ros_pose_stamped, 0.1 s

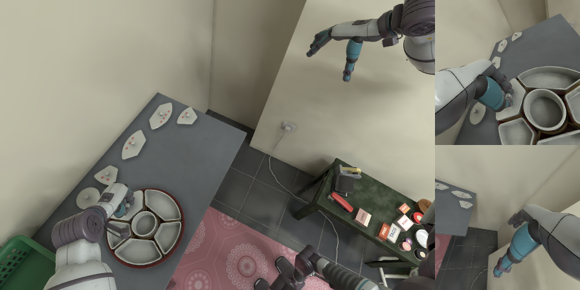R 597 -327 408, 0 0 -100, 100 0 0, 119, tips 21 -14 152, 30 130 154, 6 130 155. L 722 428 74, -1 -3 -100, -76 65 -1, 6, tips 21 -43 153, 34 -69 156, 9 -69 154. Base. Camera 396 352 898, 34 -35 -87, -64 -77 7
right_pose: {position: {x: 0.5970, y: -0.3271, z: 0.4076}, orientation: {x: 0.707, y: 0.707, z: 0.001, w: 0.000}}
right_gripper: {position: 0.1190}
right_thumb: {thumb_x: 0.0213, thumb_y: -0.0136, thumb_z: 0.1519}
right_index: {index_x: 0.0299, index_y: 0.1296, index_z: 0.1536}
right_middle: {middle_x: 0.0057, middle_y: 0.1303, middle_z: 0.1545}
left_pose: {position: {x: 0.7221, y: 0.4280, z: 0.0741}, orientation: {x: 0.420, y: -0.907, z: 0.013, w: 0.010}}
left_gripper: {position: 0.0061}
left_thumb: {thumb_x: 0.0209, thumb_y: -0.0426, thumb_z: 0.1533}
left_index: {index_x: 0.0344, index_y: -0.0690, index_z: 0.1556}
left_middle: {middle_x: 0.0094, middle_y: -0.0693, middle_z: 0.1542}
base: {forward: 0.0000, left: 0.0000, turn_left: 0.000}

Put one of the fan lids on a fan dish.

right_pose: {position: {x: 0.5969, y: -0.3273, z: 0.4076}, orientation: {x: 0.707, y: 0.707, z: 0.001, w: 0.000}}
right_thumb: {thumb_x: 0.0212, thumb_y: -0.0135, thumb_z: 0.1519}
left_pose: {position: {x: 0.7224, y: 0.4271, z: 0.0701}, orientation: {x: 0.420, y: -0.907, z: 0.013, w: 0.010}}
left_gripper: {position: 0.0000}
left_thumb: {thumb_x: 0.0223, thumb_y: -0.0483, thumb_z: 0.1518}
left_index: {index_x: 0.0334, index_y: -0.0641, index_z: 0.1549}
left_middle: {middle_x: 0.0093, middle_y: -0.0687, middle_z: 0.1542}
base: {forward: -0.0001, left: 0.0000, turn_left: 0.000}
